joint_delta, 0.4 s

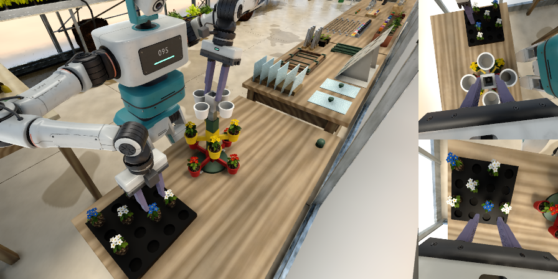R joints 98 67 -100 105 -88 86 -142, 440 -349 168, 0 0 -100, 1 100 0, 53. L joints 123 24 -97 100 -55 77 -16, 390 -2 354, 0 -26 -97, -100 0 0, 39. Torso joints 324. Base. Camera 787 -501 749, -46 56 -69, 77 64 0

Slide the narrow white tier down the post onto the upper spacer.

L496501498504496495501490 B500500500
